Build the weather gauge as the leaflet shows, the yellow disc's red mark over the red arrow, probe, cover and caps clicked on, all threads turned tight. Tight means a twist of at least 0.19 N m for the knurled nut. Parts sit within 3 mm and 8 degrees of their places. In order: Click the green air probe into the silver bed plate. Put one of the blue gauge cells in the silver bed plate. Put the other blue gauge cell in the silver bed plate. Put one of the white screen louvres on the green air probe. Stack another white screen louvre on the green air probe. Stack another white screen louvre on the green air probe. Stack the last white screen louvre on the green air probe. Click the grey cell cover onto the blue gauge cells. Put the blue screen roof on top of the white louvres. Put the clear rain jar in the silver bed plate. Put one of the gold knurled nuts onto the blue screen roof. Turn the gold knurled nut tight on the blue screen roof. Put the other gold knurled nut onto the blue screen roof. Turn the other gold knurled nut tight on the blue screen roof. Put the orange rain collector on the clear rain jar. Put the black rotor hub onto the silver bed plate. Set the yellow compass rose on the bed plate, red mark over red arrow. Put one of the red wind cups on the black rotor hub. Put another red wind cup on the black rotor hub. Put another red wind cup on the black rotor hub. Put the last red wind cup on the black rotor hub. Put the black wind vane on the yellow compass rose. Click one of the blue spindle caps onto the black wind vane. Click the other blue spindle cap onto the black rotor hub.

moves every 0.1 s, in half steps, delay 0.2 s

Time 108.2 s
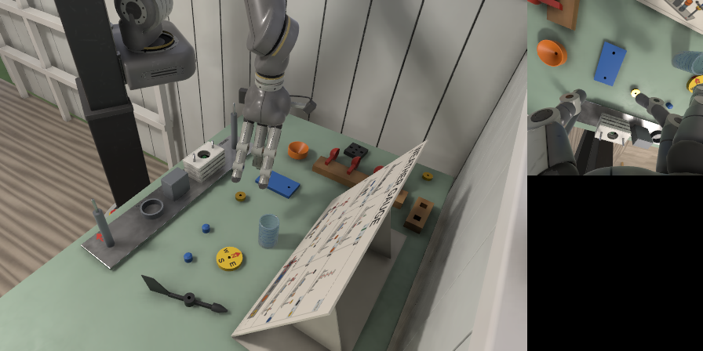C544 R506639419500600501466501406084t500439676i530625657m500546676r470625657e475501482

R506554499500506498500t500510496
R500536498t500504499i500498502m500492498r500499501
R498516500t500502500i500500499m500501500r500500499
R496504499t500502498i500500499m500502500
Ri500501499m500504501r500501499
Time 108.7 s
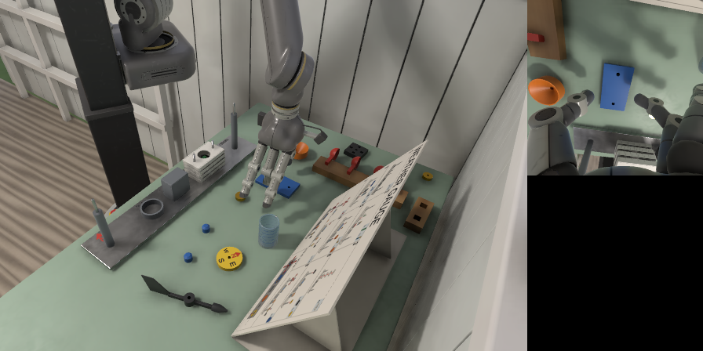C544 R513655420500600503452502412067t500452674i530625657m500542674r470625657e487512478

Rr500505496
R500504502r500505496
R498514502498500498500r500502498
R498522502
R500524500
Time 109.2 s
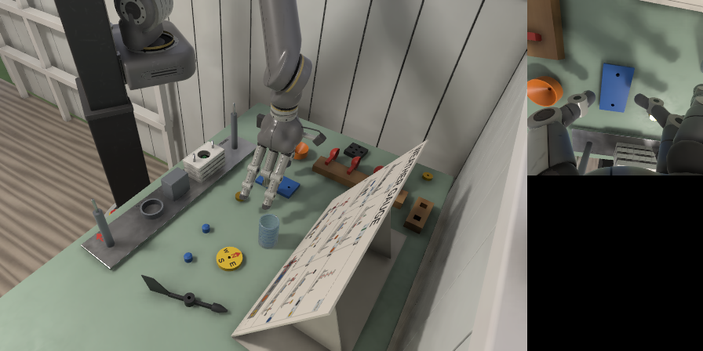C544 R513656420501600502452502412066t500454673i530625657m500544674r470625657e487512478

R500524500r500502498
R500522500
R500524500t500505494m500493489
R500530500t500511487m500488486
R502534502t500511486m500488488
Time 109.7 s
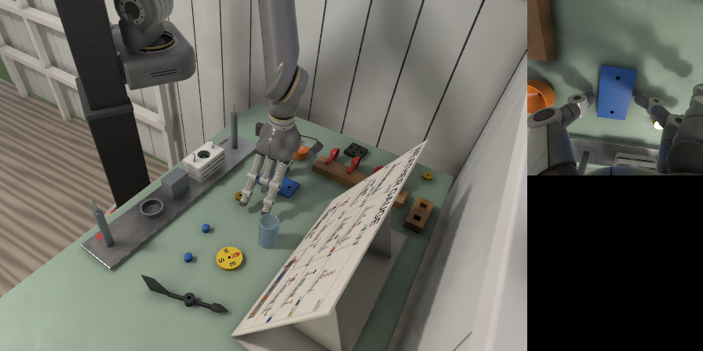C544 R513663420502600502452502412066t500454672i530625657m500544674r470622659e490515475

Rt500510494m500499501r500502498
Rt500504504i500496503m500498504r500501499
Rt500502507i500494505r500499501
Ri500493506m500497503r500498501
R497518497t500506501i500494505m500494497r500498501
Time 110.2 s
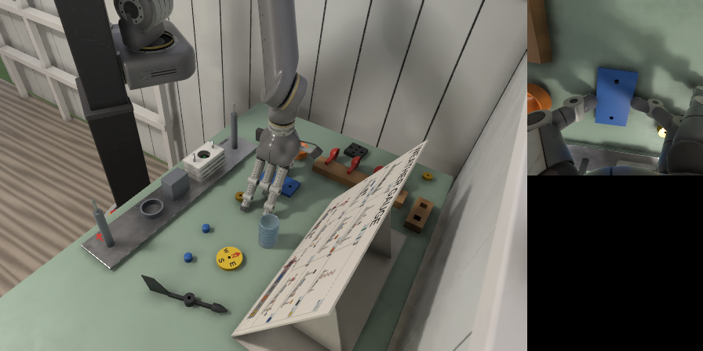C544 R513666421503600503452504412052t500459662i530624658m500535663r470622660e491517473

Rt500509497i500493505m500493495r500498502
R497518497m500492495r500493505
R497512497t500509497i500494505m500492496
R497504497i500493505r500494504
R498496500i500493504r500493505
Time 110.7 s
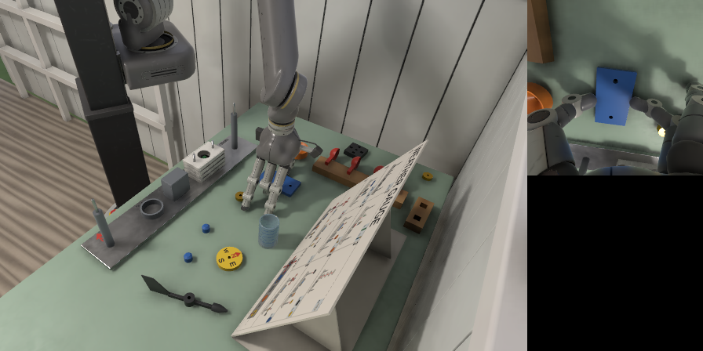C544 R513665421503600503452504412052t500458663i530617663m500534662r470619662e490517473

R496476501502498500500i500498502r500493504
R491450502502494500500t500506499i500497502m500492497
R474432505500478498500t500504499i500499501m500496498r500499501
R447422511503450497500t500506496i500503497m500493497
R423426514505432497500t500508494
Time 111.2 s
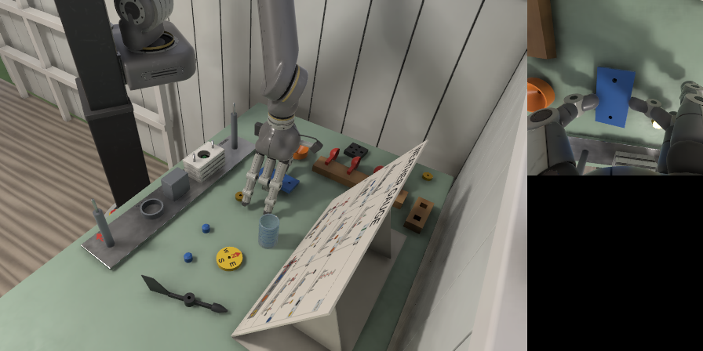C544 R512660420502600502454502411047t500461662i530613667m500532661r470609668e488513476

R415440517504424499500m500491497
R415456517504420499500
R413464516506420501500t500509495i500506496m500489496r500498501
R413468516506420501500
R415472517506420501500t500510495i500504497m500487495r500497502
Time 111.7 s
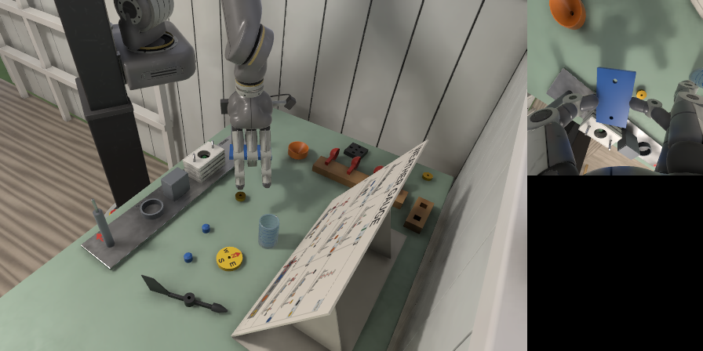C544 R493642424503600505516505401048t500461660i530610669m500533660r470610668e464496476

R419484517505424503500t500511495i500502499r500497502
R426498513505432503500m500486495r500496502
R445516511505448503500t500512495i500499500m500485495r500496502
R468532505503472505500
R487534501501490504500t500513494i500496503m500484494r500497502
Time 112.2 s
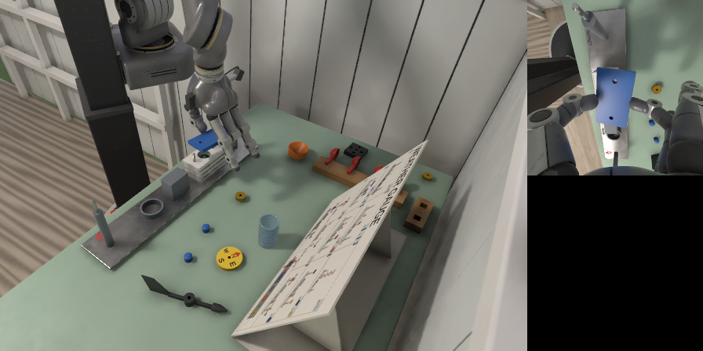C544 R470636428497600509578508438048t500461660i530613667m500533660r470606671e447490478

R498518502i500493504m500483493r500496502
R500504502500500500500
Rt500515494i500496502m500481493r500496502
R500500500t500515493i500495503m500481492r500497502
R500500498502502498500t500516493i500493504m500480492r500496502
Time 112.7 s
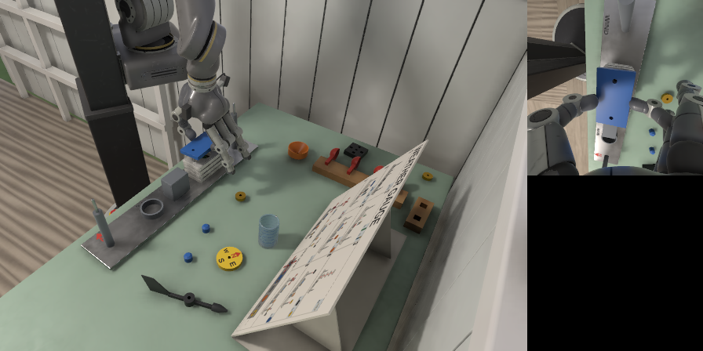C544 R465642429494599510585511449048t500461660i530606671m500533660r470601673e450492474

R498502500509506498500
R498506500511506498500
R500514498i500497501r500498501
R500514500500502498500
R500508500
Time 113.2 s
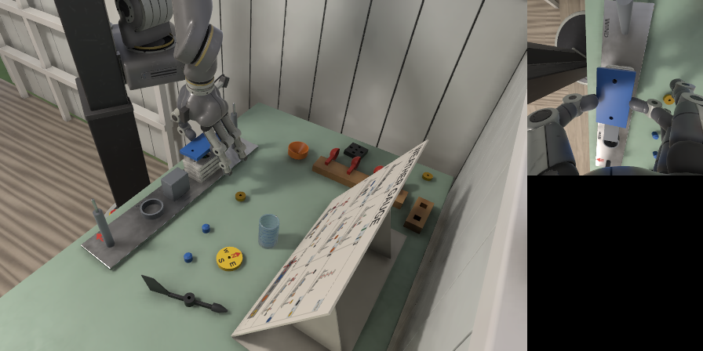C544 R465643429495599515584512447048t500461660i530599675m500533660r470596676e451493471

Ri500498501
R500500500
hold
R500502500
R500506500
R500508498
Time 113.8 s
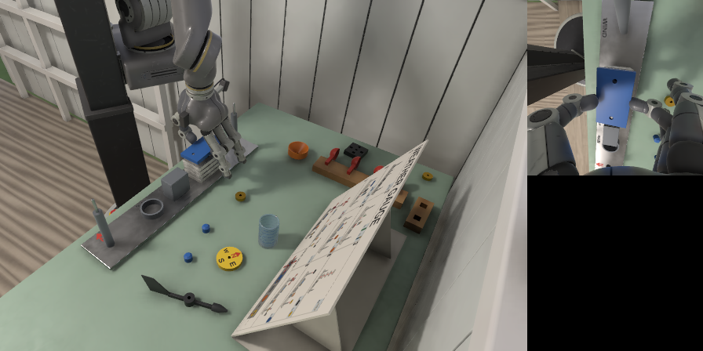C544 R465645429496599516584512446048t500461660i530595676m500533660r470595676e452494469

R500508498
R500508500500500502500
R502510500499500506500
R502510500498500510500
R502508500498500510500
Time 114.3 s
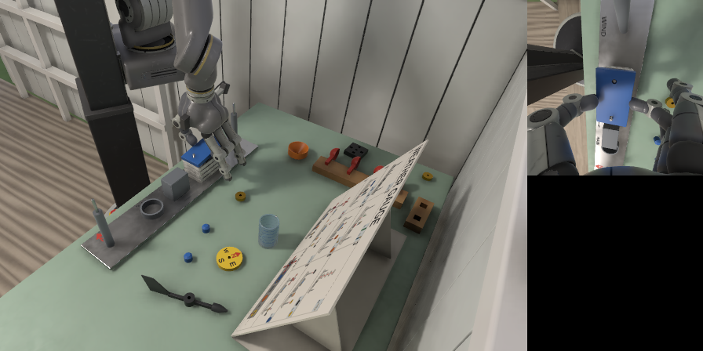C544 R465647429496599516584512446048t500461660i530595676m500532660r470595676e454495468

R502506500498500508500
hold
R500502500
hold
hold
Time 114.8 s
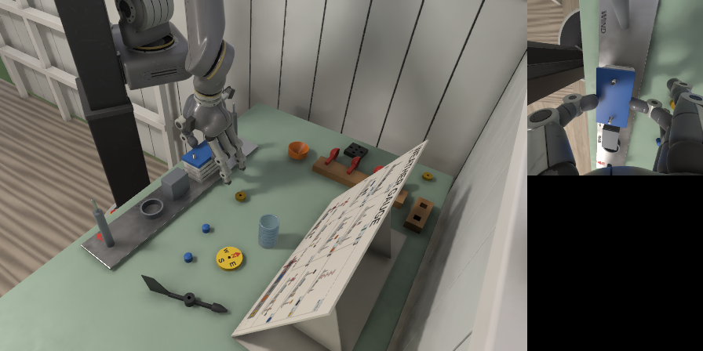C544 R465649429488598514582518446048t500461660i530595676m500532660r470595676e459496468

R500500500t500510496m500486495
Rt500503499m500496499
Rt500499500m500501500
Rt500497504m500503501
R500498500t500497505m500504503
R500490500t500495508i500504498m500507509r500504498
R500472500t500493512i500516491m500509513r500516491
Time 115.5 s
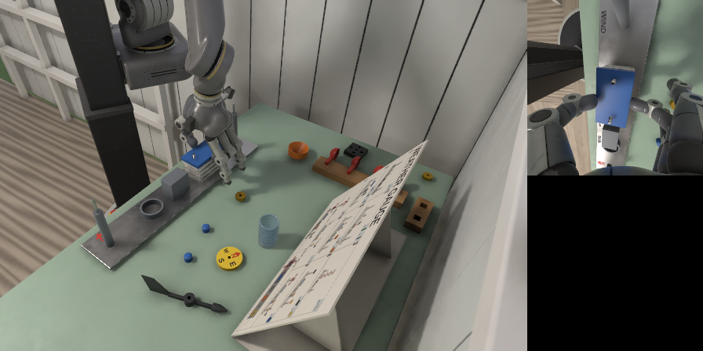C544 R465649429488598514582517446050t500460661i530595676m500534660r470595676e459496468

R500458500t500496507i500519489r500520489
R500456500t500498504i500519488r500519488
R500464500t500498501i500515489r500515489
R500492500t500501500i500511491r500506495
R500518500t500502498i500507494r500509492
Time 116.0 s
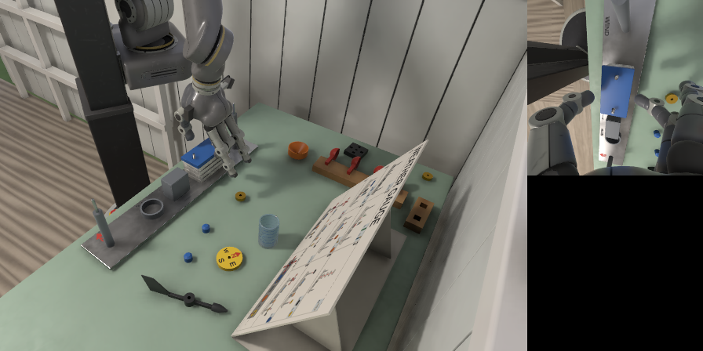C544 R465641429489598514582517446069t500452673i530613666m500544674r470615665e453493474

R500518500r500505496
R500506500r500505496
Ri500501499r500504496
hold
Rt500500501r500503497
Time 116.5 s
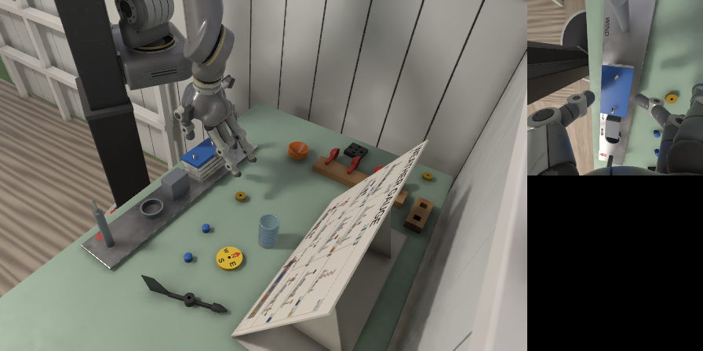C544 R465642429489598514582517446067t500453672i530624658m500544674r470622659e454493473

Rt500493504m500507503
Rt500478507m500521506r500503497
Rt500467506m500536505r500504496
Rt500465502m500536502
Rt500472498m500525499
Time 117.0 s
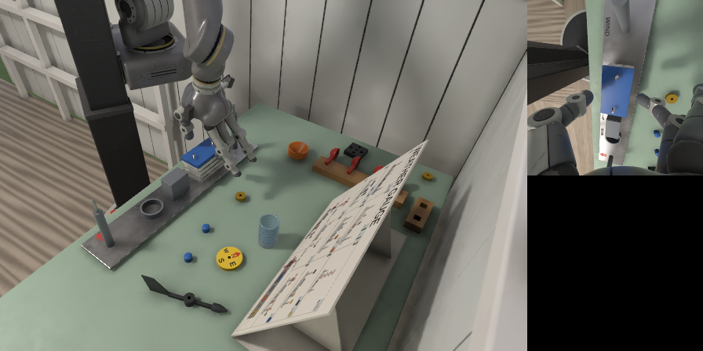C544 R465642429489598514582517446082t500447675i530624657m500552677r470622660e454493473

Rt500482497m500513498
Rt500492498
hold
R502498498t500504499m500496499r500503497
R508486491498494500500t500511499m500488499
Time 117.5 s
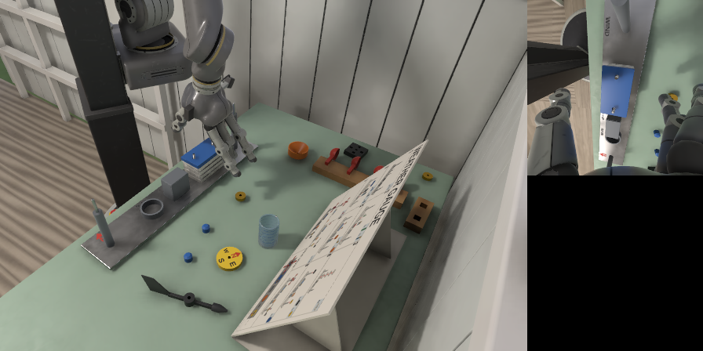C544 R465642429489598514582517446152t500408677i530624657m500590679r470621660e454493473

R514474481498484498500
R528474463498472498500t500509499m500489500r500504496
R541480443497462495500t500508499m500488500
R551486431495454495500t500508500m500488500
R552490427495448493500t500507500m500488500
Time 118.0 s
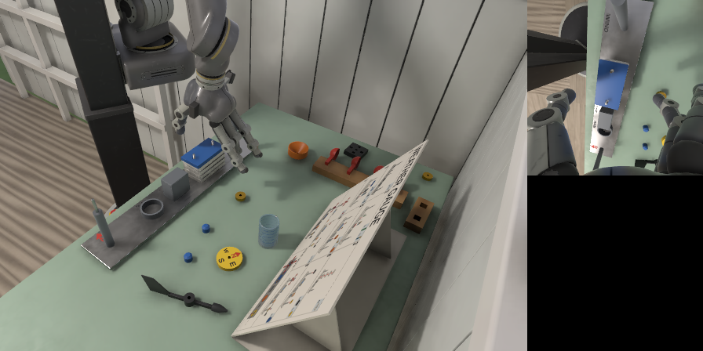C544 R469637425488599512589515457135t500419676i530624657m500577678r470620661e453492474

R555492424496446491500t500507500m500488500
R556494422496446491500t500507500m500488500
R556494422498446491500t500508500m500488500
R555494424498446491500t500508500m500488500
R556494422498448489500t500509499m500488500
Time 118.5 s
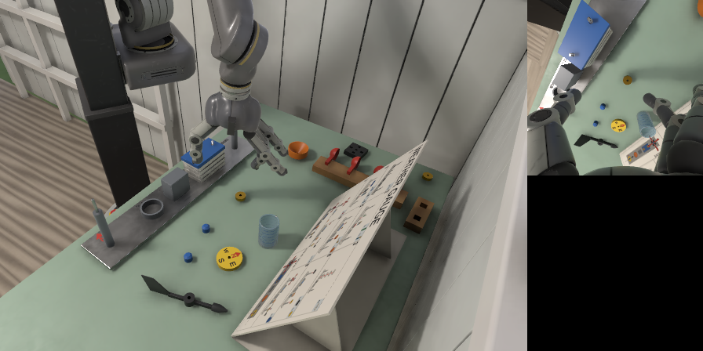C544 R484635404491600503600508504106t500430676i530624657m500559678r470620661e458497466

R555494424500448490500t500509499m500488500
R553500425500448490500t500510500m500490500
R550510431500452490500t500510500m500495500
R538524447502464492500t500510500m500496500
R526536463501476494500t500511500m500498500
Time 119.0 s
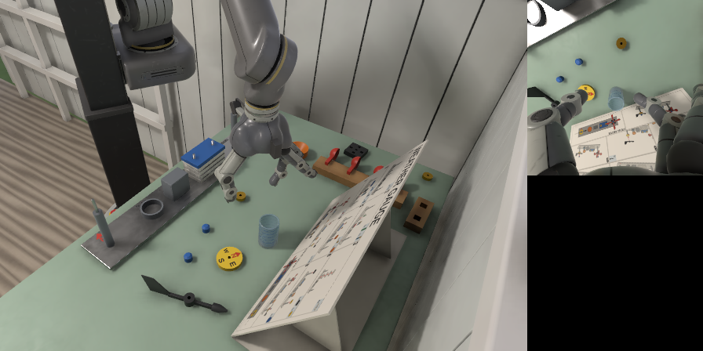C544 R500633383499600501584500554077t500441676i530624657m500542678r470620661e462506451

R514536483499488496500t500512500
R503530495498496498500t500502500m500495499
R500518502t500509499i500496504m500483496r500502498
R500506500498500500500t500505500i500501500m500501500r500505496
Rt500510499i500497502m500492499r500503497
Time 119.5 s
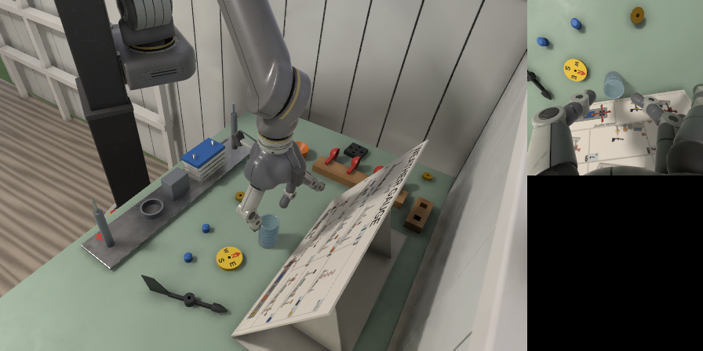C544 R507642374502600503571496570059t500455676i530624657m500538678r470620661e464515441

Rt500502500i500501499m500509502r500505496
R500502502i500502498m500506501r500505496
R498510502i500505496
R498520500i500505496
R498528500
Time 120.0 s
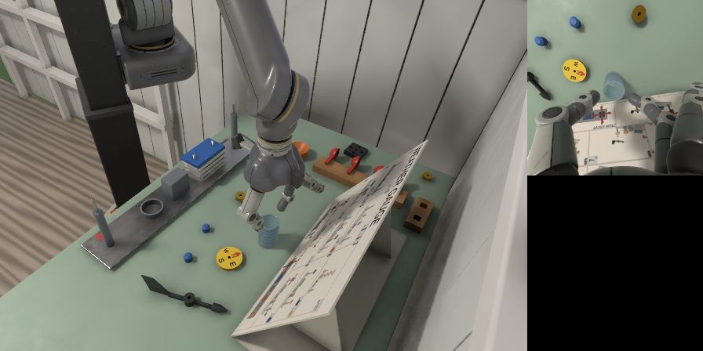C544 R506643374502600502571497570050t500461675i530621661m500534678r470621660e464515441

R500532500i500501499
R500530500i500501499
R500522500t500503500i500501499m500496500
R500514500t500504500m500495500
R500508502
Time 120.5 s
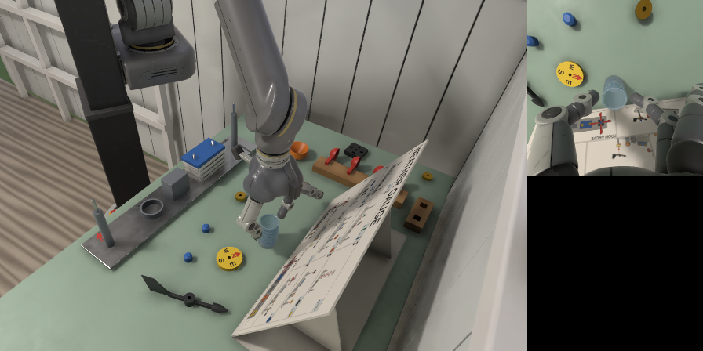C544 R506650374502600502571497570054t500460675i530623658m500538678r470625657e466518438

R500504500t500504500m500497500
Rt500506499i500501499m500491498r500498502
Rt500502500i500502498m500499500r500499500
Rt500505499i500501499m500492498r500498502
Rt500514496i500498501m500479493r500496503
